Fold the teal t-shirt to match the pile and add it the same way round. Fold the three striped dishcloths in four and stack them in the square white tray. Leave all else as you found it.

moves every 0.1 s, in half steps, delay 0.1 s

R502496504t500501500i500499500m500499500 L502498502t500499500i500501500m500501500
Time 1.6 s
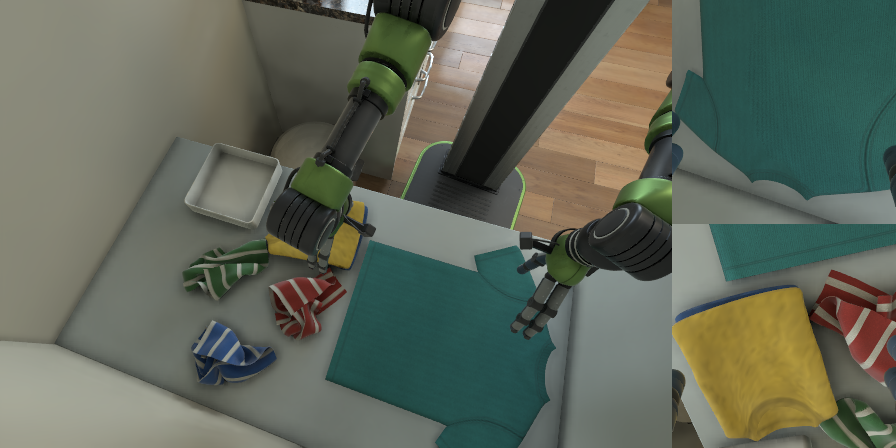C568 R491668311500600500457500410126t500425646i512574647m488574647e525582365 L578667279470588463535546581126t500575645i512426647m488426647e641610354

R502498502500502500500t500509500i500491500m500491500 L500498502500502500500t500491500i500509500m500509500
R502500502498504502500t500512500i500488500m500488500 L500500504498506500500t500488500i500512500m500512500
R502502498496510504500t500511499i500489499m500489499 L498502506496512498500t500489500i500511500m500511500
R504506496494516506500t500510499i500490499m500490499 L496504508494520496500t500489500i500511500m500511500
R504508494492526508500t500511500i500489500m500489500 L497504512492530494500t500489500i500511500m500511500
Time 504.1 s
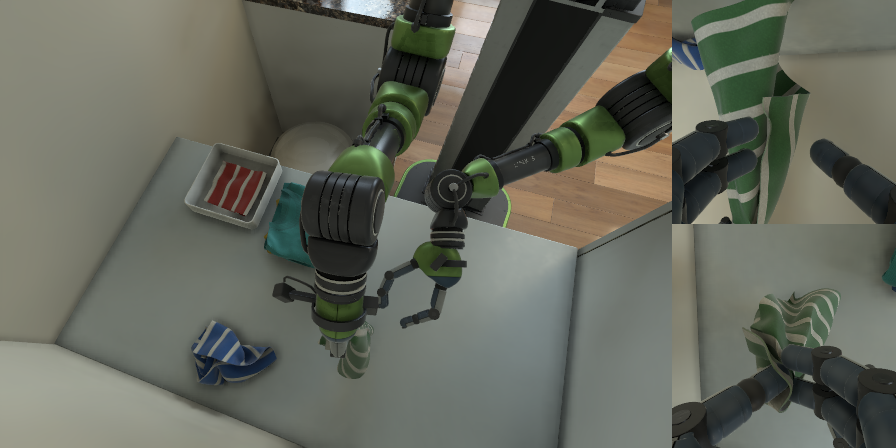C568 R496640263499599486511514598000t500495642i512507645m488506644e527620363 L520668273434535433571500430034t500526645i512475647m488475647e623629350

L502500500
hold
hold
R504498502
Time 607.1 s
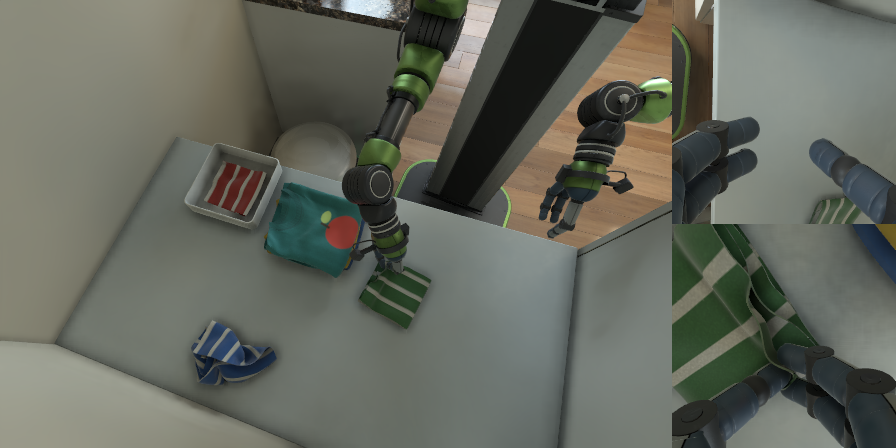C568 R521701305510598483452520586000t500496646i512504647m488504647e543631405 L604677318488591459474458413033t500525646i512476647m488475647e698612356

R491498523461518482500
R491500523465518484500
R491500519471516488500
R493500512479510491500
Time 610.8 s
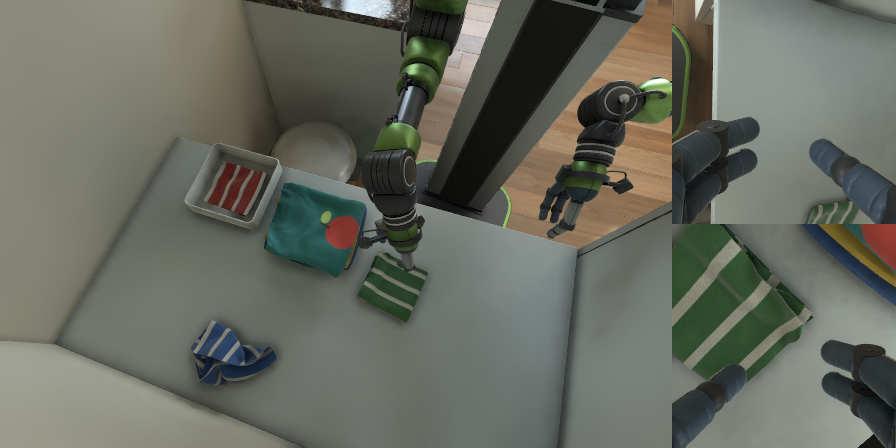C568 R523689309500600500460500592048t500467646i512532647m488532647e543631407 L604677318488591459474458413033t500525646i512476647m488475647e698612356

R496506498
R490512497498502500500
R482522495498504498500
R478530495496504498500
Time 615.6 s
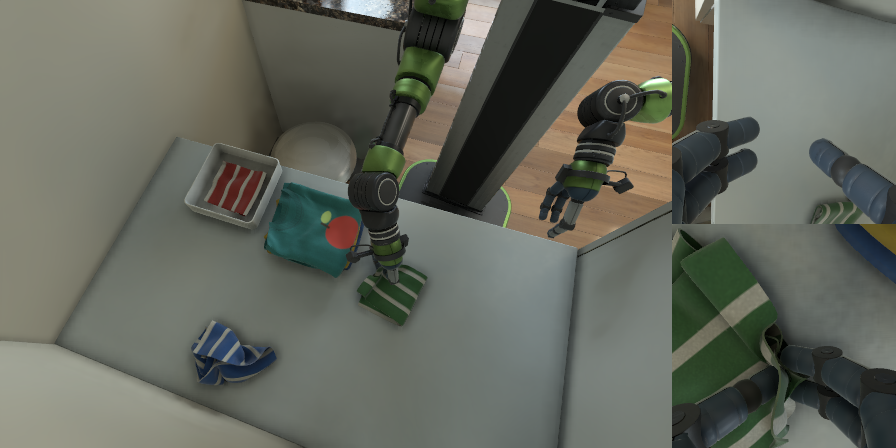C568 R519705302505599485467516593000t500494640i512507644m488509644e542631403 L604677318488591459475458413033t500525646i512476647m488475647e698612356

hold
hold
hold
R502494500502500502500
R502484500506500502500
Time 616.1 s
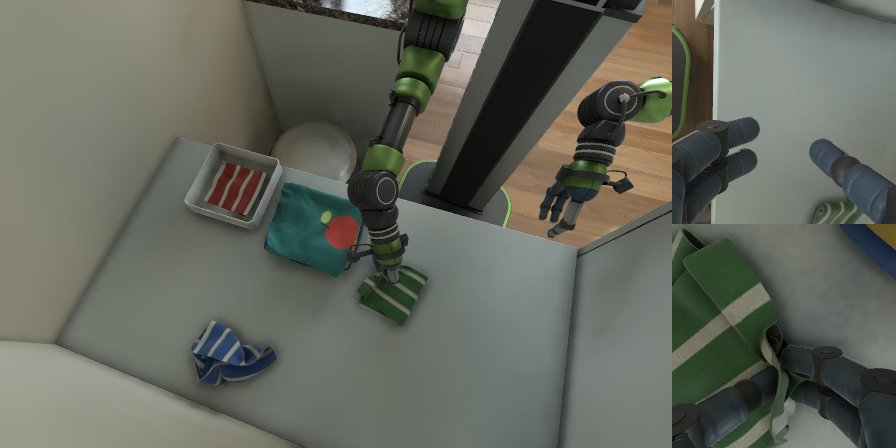C568 R519705302506599484467517593000t500494640i512507644m488509644e542631404 L604677318488591459475458413033t500525646i512476647m488475647e698612356

R506470498508500504500
R506460498510500503500
R508452498512500505500
R510450497514500505500
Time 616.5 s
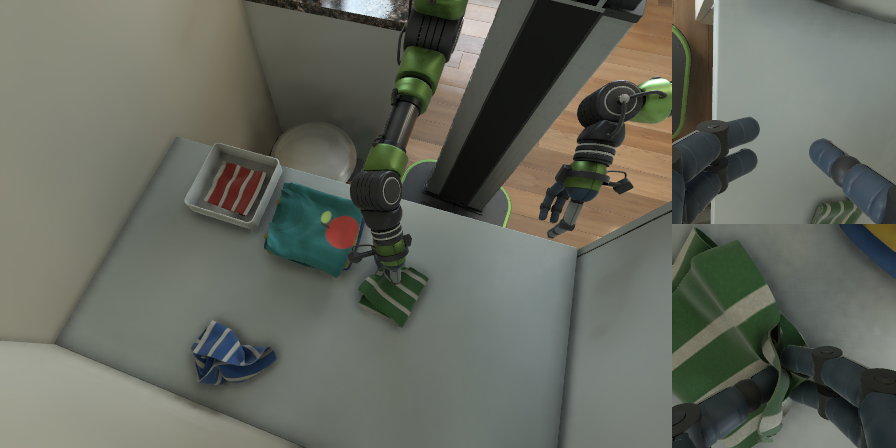C568 R520701301504599488466512593000t500494640i512507644m488508644e542631403 L604677318488591459474458413033t500525646i512476647m488475647e698612356

R510450495514502505500
R512452493514502505500
R510456493512500503500
R510462495510500503500
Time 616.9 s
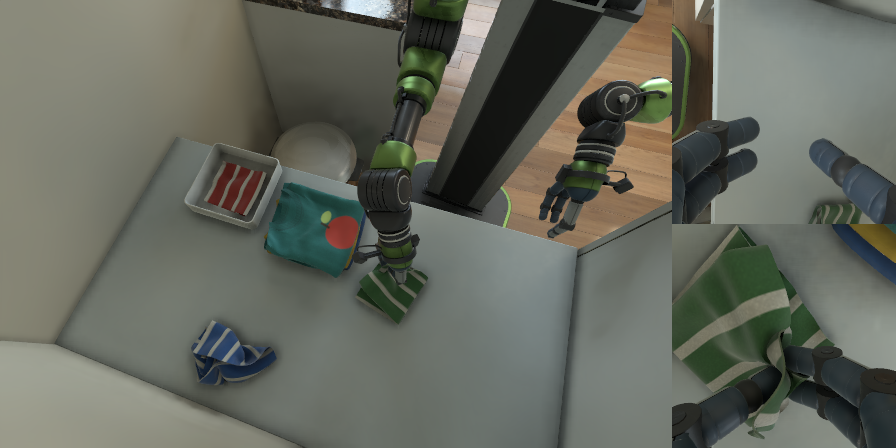C568 R521694301501600496467504594000t500494640i512507644m488508644e541631402 L604677318488591459475458413033t500525646i512476647m488475647e698612356

R506474498508500502500
hold
hold
hold
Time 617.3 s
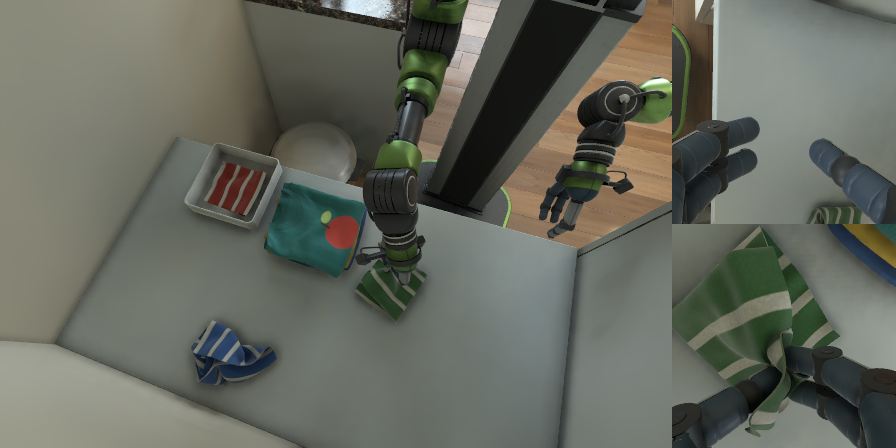C568 R522690300500600500467500594000t500494640i512507644m488508644e541631400 L604677318488591459474458413033t500525646i512476647m488475647e698612356

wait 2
R498502504498500500500
R497506510494502498500
R495514518490504497500
R494520526486506495500
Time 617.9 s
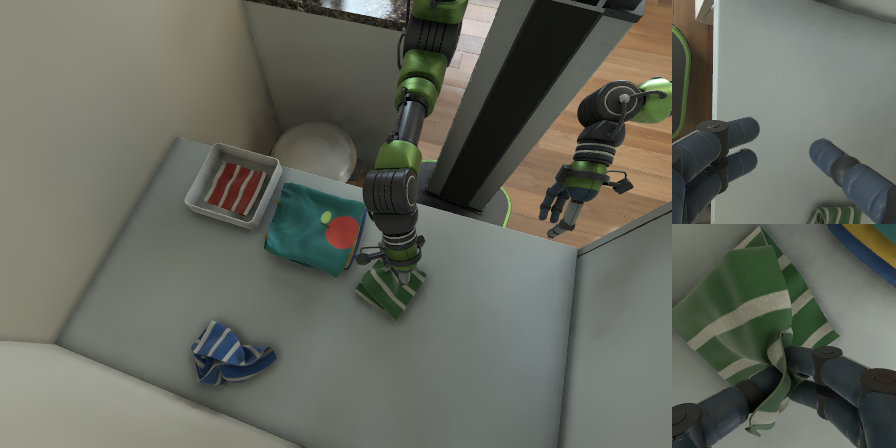C568 R522690300500600499467501594000t500494640i512507644m488508644e541631400 L604677318488591459474458413033t500525646i512476647m488475647e698612356

R494524532482506495500
R496524538480508495500
R502524540482508495500
R509522544484508495500
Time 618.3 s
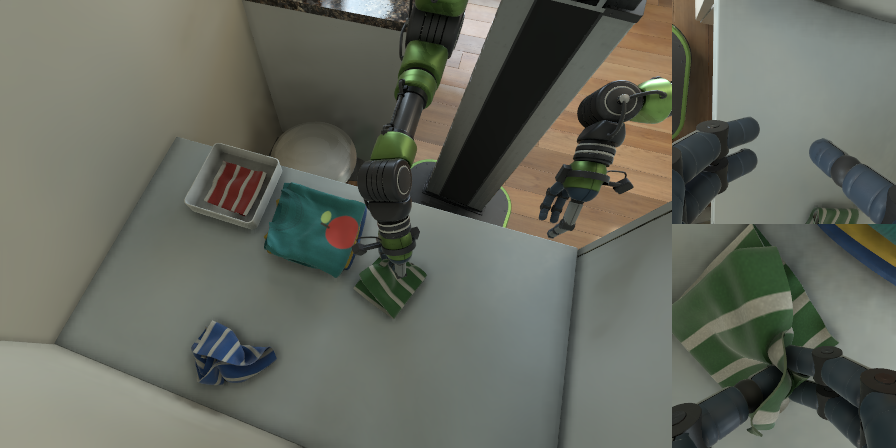C568 R521694304503600491470510595000t500494640i512507644m488508644e543631407 L604677318488591459474458413033t500525646i512476647m488475647e698612356

R515518543486508497500
R517514545488508497500
R519510547490508499500
R519508547492508498500
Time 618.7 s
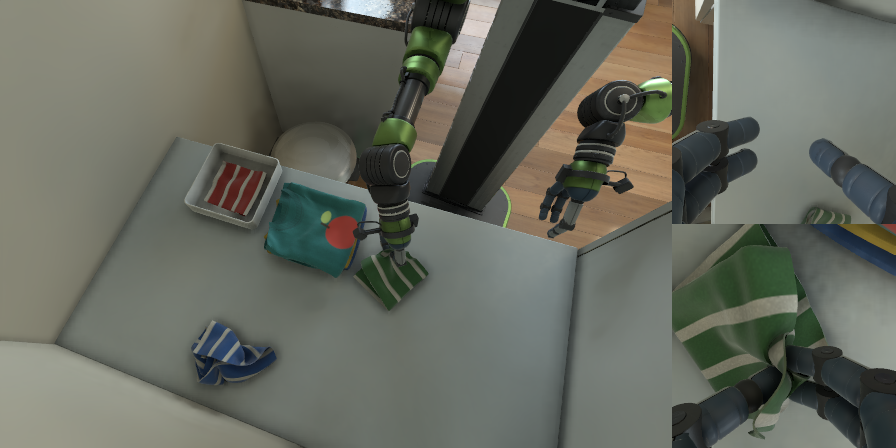C568 R523697310505598483474518595000t500494640i512507644m488508644e547630416 L604677318488591459475458413033t500525646i512476647m488475647e698612356

R521506547492506498500
R521504547494506498500
R523504545494504498500
R523502543496504498500
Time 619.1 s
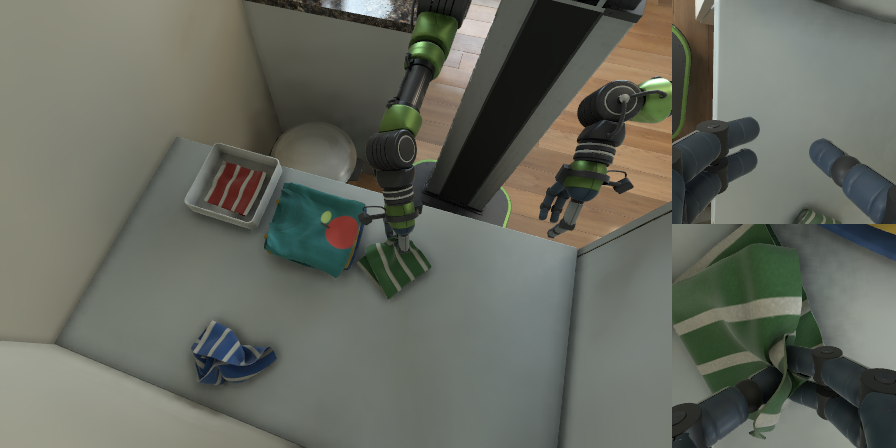C568 R526698317505598478478522595000t500494640i512507644m488508644e550628424 L604677318488591459475458413033t500525646i512476647m488475647e698612356

R520502535
R516500527498502500500
R509500516498502500500
R505500510
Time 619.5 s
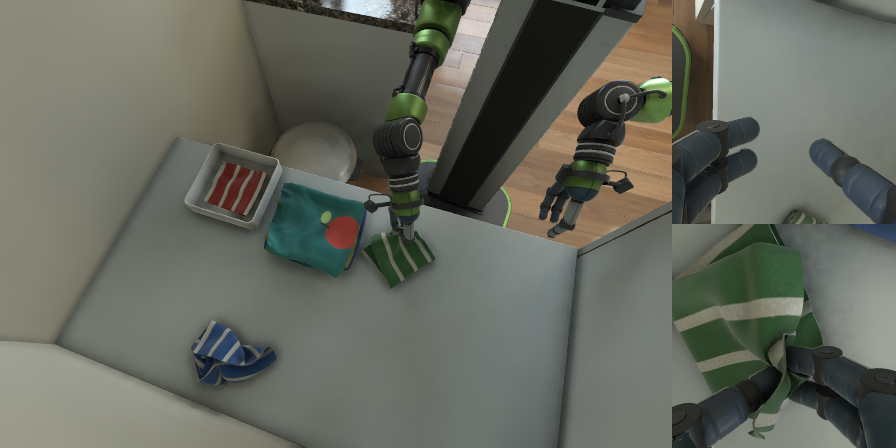C568 R529698323505597477480524595000t500494640i512507644m488508644e552626431 L604677318488591459475458413033t500525646i512476647m488475647e698612356

hold
hold
hold
R502500506
R505500514500502500500
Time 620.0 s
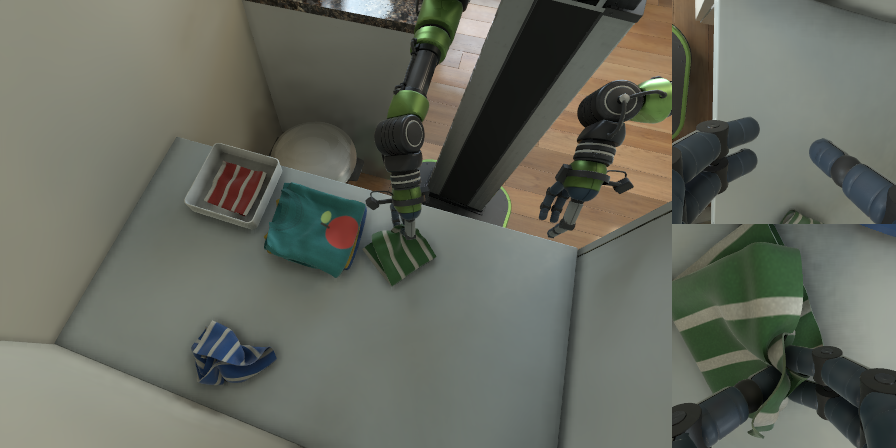C568 R530698324505597476480524595000t500494640i512507644m488508644e553626432 L604677318488591459475458413033t500525646i512476647m488475647e698612356

R509502523500504500500
R514502533500506500500
R516504541500506500500
R517504545500506500500
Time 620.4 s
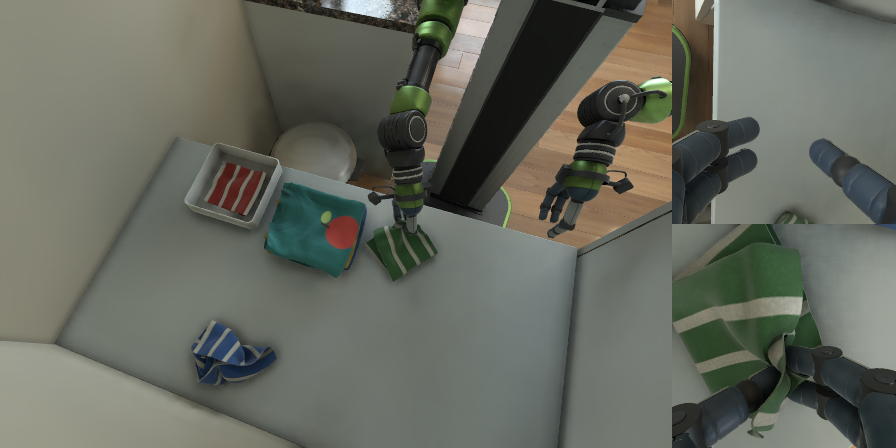C568 R532698327504597476482524595000t500494640i512507644m488508644e553625435 L604677318488591459474458413033t500525646i512476647m488475647e698612356

R517504547500506500500
R517504545500508500500
R517504545
R517506545500506500500
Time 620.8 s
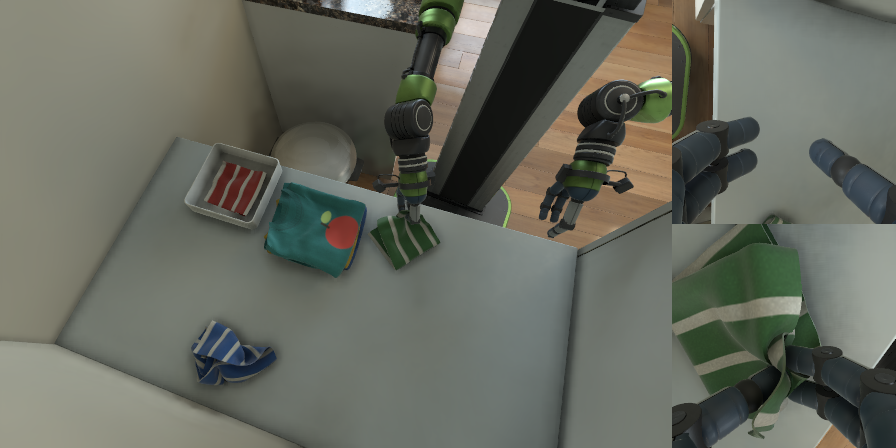C568 R534699334503597476486524596000t500494640i512507644m488508644e554622442 L604677318488591459475458413033t500525646i512476647m488475647e698612356

R515506545500506500500
R515506547
R513506547500504500500
R513506545500504500500
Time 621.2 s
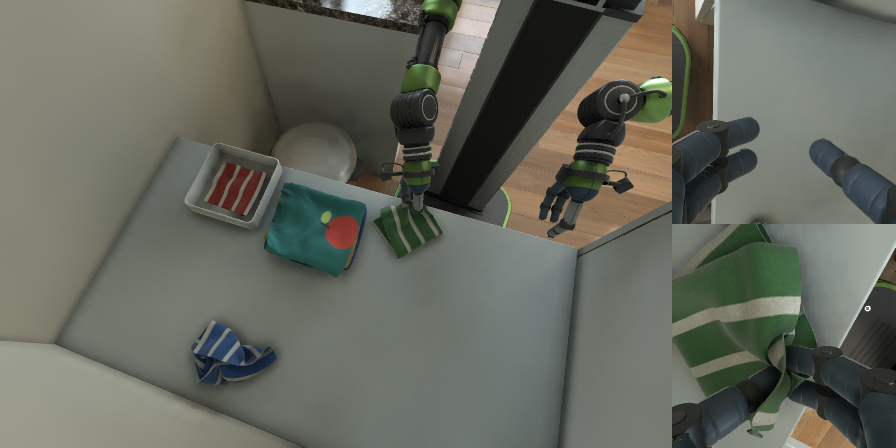C568 R537700341503597476488524596000t500494640i512507644m488508644e555618448 L604677318488591459475458413033t500525646i512476647m488475647e698612356

R510506537
R508504530m500484493
R505504522500502500500t500511495i500490496m500490496
R501506516t500497501i500502500m500502500
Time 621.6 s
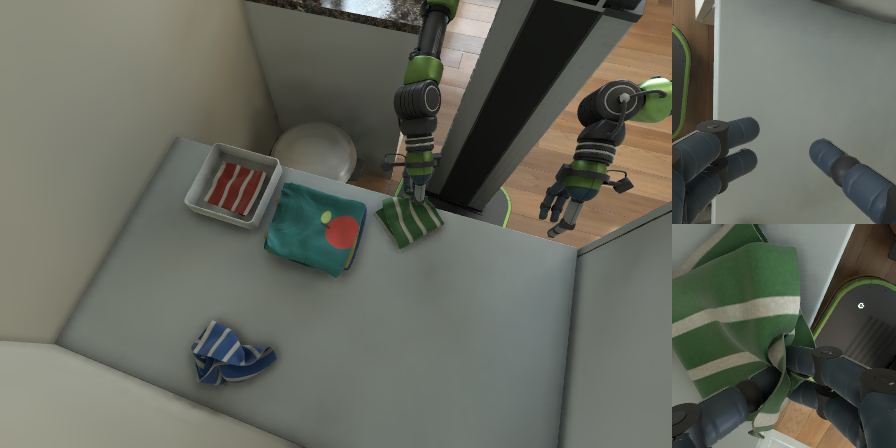C568 R538701347502597476490524597000t500494640i512507644m488508644e555615453 L604677319488591459475458413033t500525646i512476647m488475647e698612356

R501506514502500500500t500485505i500514503m500513503
R499508512t500486505i500511502m500510502
R499506512504500500500t500482504i500516502m500515502
R499506510t500494501i500506501m500506501
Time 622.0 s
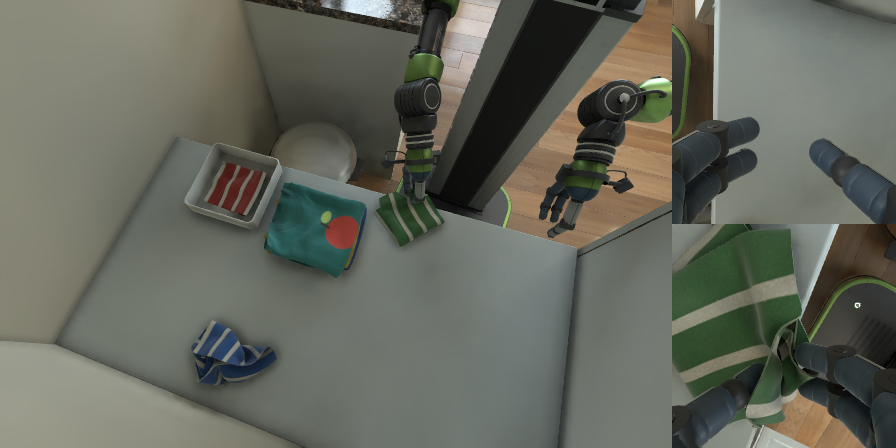C568 R538702349502597477490524597018t500481645i512517646m488517646e556615454 L604677318488591459475458413033t500525646i512476647m488475647e698612356

R499506510t500491500i500510500m500510500
R499506510502500500500t500497500i500504500m500504500
R497506512502500500500t500492500i500509500m500509500
R499504510t500494500i500506500m500506500
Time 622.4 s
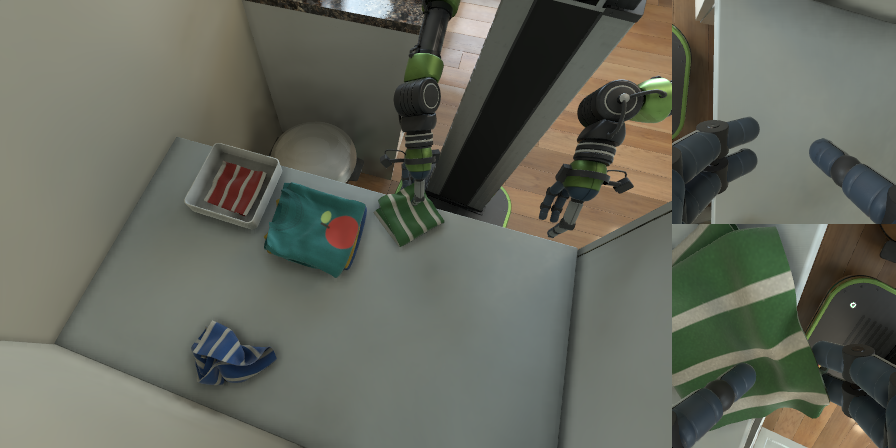C568 R538703351502597478490522597037t500473646i512526647m488526647e557614455 L604677318488591459475458413033t500525646i512476647m488475647e698612356

R498504508502500500500
hold
hold
hold
hold
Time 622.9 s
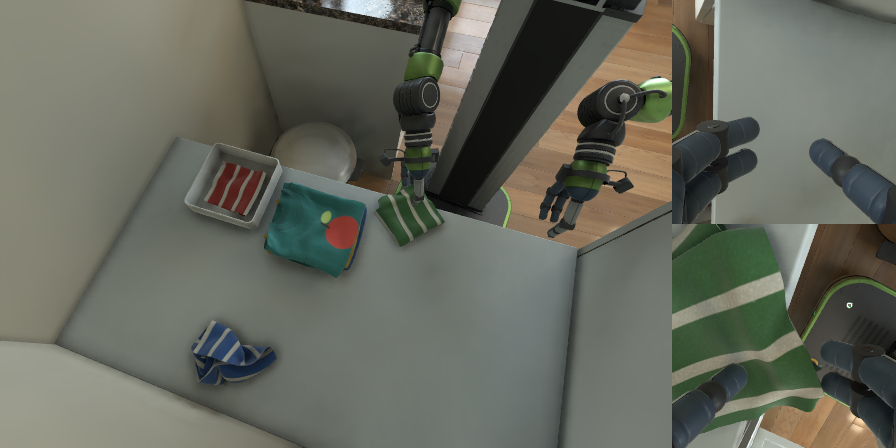C568 R538703352502598479490521597048t500467646i512532647m488532647e558614455 L604677318488591459475458413033t500525646i512476647m488475647e698612356

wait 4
R500494500502500500500t500496500i500504500m500504500
R500488504506500502500
R498476506512502501500
R494470508516504501500t500497500i500504500m500504500
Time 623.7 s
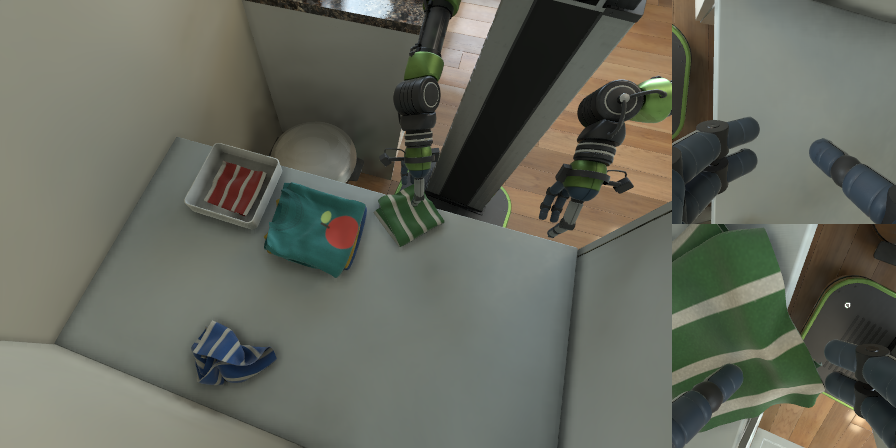C568 R538702352502598480490520598054t500464646i512535647m488535647e558614455 L604677318488591459475458413033t500525646i512476647m488475647e698612356

R486470505518506501500t500492500i500508500m500508500
R478476501518508501500
R467480492518510501500
R457484482516512501500
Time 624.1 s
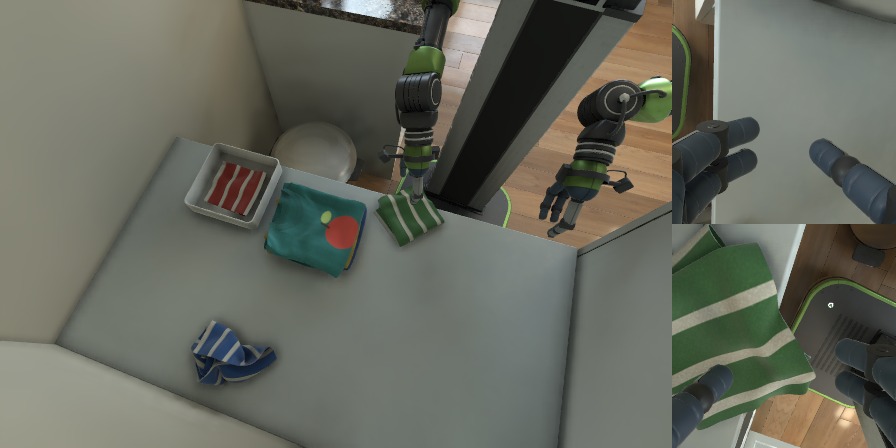C568 R536698353501599489493511599067t500457646i512542647m488542647e556614455 L604677319488591459475458413033t500525646i512476647m488475647e698612356

R450488475514514501500
R446492469514514501500t500497500i500503500m500503500
R444496467512514501500
R444500465510512501500
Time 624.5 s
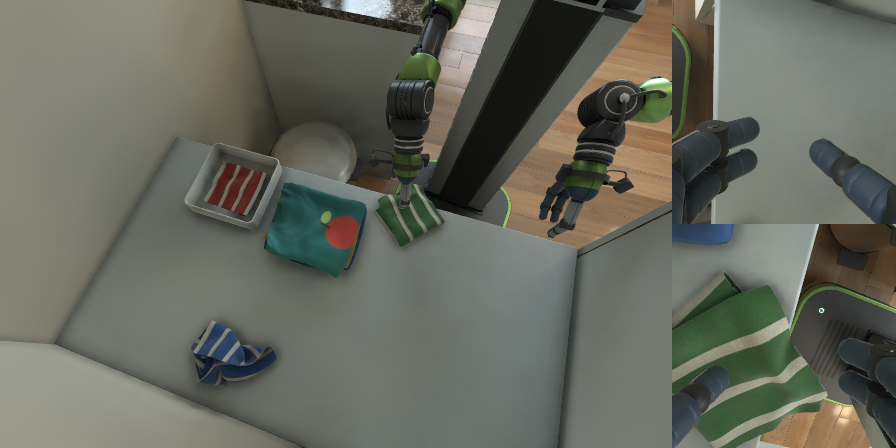C568 R529696350500600497500503600072t500455646i512544647m488544647e559618448 L604677318488591459475458413033t500525646i512476647m488475647e698612356

R446504465508514500500
R446508465506514500500m500501500
R454514469506514500500
R465520476506512500500
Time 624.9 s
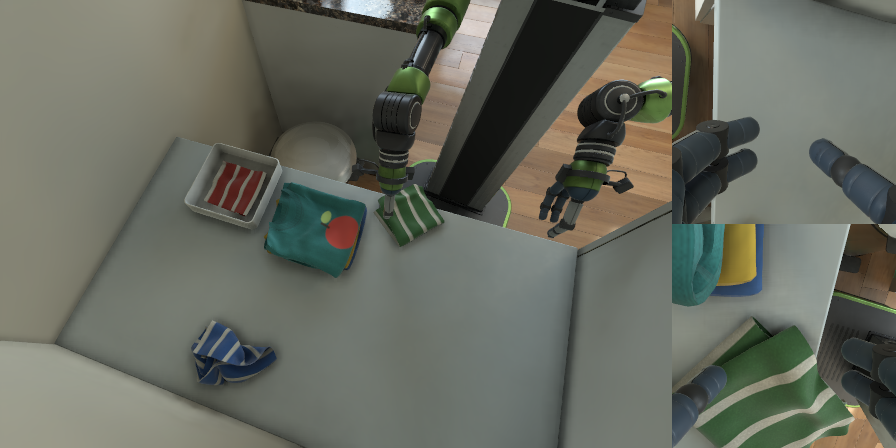C568 R521697344500600501507499600075t500453646i512545647m488545647e558622438 L604677318488591459475458413033t500525646i512476647m488475647e698612356

R477528485
R488534493
R496536498
R498530498
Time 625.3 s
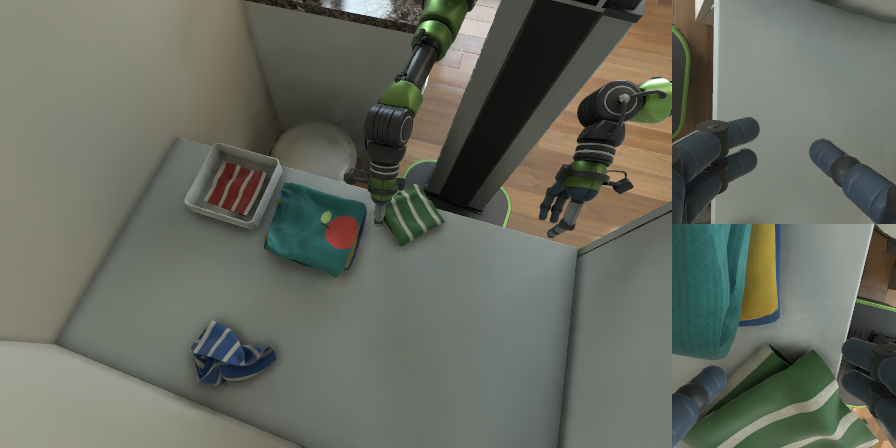C568 R517701342501600504512496599075t500453646i512545647m488545647e557625432 L604677318488591459474458413033t500525646i512476647m488475647e698612356

R500520500
hold
hold
hold
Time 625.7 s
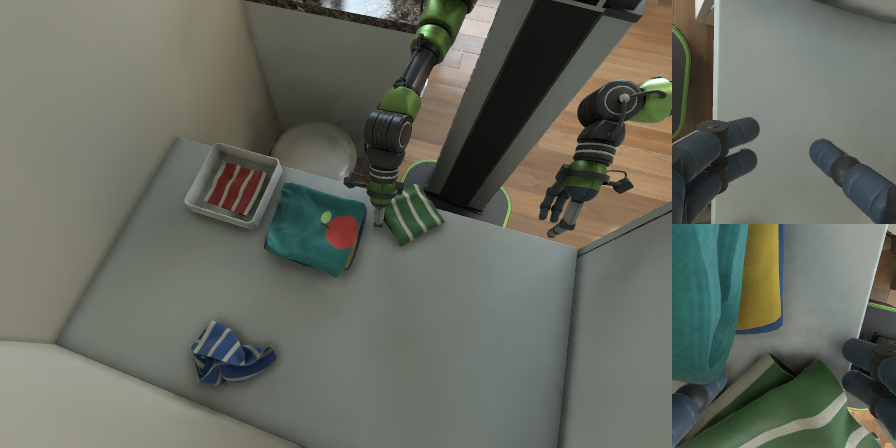C568 R517705342501600504512496599075t500453646i512545647m488545647e556625431 L604677318488591459475458413033t500525646i512476647m488475647e698612356

R500500502
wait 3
R500500500
R498500498500498500500t500505500i500496500m500496500
R498500496502496500500t500516498i500488499m500488499
R496500494t500520498i500485499m500485499
R498500494502494500500t500526494i500479497m500479497
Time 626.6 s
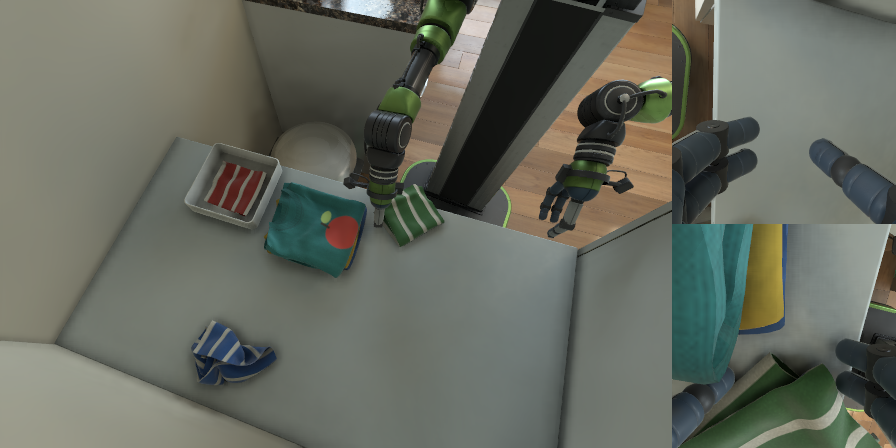C568 R517705341500600504510496599058t500463645i512538646m488538646e556625431 L604677318488591459475458413033t500525646i512476647m488475647e698612356

R498500492500494500500t500495501i500502501m500502501
R498500494500494500500i500508501
R496500494500494500500t500490503i500506501m500506501
R496498494500494500500t500496501i500503500m500502500
